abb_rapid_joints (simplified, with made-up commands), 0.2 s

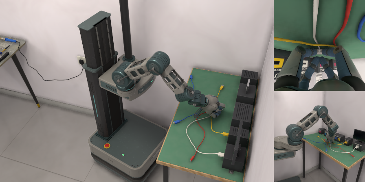R joints 57 -62 47 97 -38 6 -88, 633 114 26, 32 65 -69, -41 75 51, 14, tips 0 -22 156, 23 0 156, 0 10 151, -9 0 151. Torso joints 521. Camera 1088 -1202 1401, -47 58 -67, 81 59 -6
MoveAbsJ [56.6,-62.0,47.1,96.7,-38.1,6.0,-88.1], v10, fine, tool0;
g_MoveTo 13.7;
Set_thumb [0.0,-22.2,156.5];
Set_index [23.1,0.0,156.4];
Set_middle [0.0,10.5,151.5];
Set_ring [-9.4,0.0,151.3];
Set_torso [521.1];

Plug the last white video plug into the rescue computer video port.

MoveAbsJ [56.9,-63.5,44.3,99.1,-35.7,4.7,-85.7], v60, fine, tool0;
g_MoveTo 0.0;
Set_thumb [0.0,-5.2,147.5];
Set_index [-2.9,0.0,141.4];
Set_middle [0.0,-3.5,142.5];
Set_ring [4.6,0.0,142.3];
